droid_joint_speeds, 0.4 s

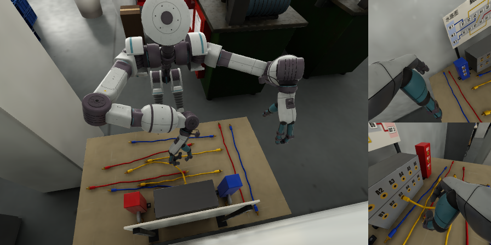R joints 131 23 -110 116 -119 99 5, 714 -11 112, 50 22 -84, 20 -97 -14, 16, tips 24 32 133, 26 84 135, 9 54 92. L joints 114 60 -46 102 71 -98 33, 736 385 416, 0 0 -100, -100 0 0, 119, tips 22 14 152, 30 -130 154, 6 -130 154. Torso joints 388. Base. Camera 1073 -98 1069, -54 13 -83, 19 98 3

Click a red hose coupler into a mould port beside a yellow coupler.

[0.07, 0.26, -0.15, 0.50, -0.51, -0.44, -0.67, 0.86, 0.000, 0.000, 0.000, 0.000, 0.000, 0.000, 0.000, 0.000, 0.000, 0.00, 0.00, 0.00, 0.00, 0.00, 0.00, 0.00, 0.00, 0.000, 0.000, 0.000, 0.000, 0.000, 0.000, 0.000, 0.000, 0.000, -0.001, 0.000, 0.000, 0.000]
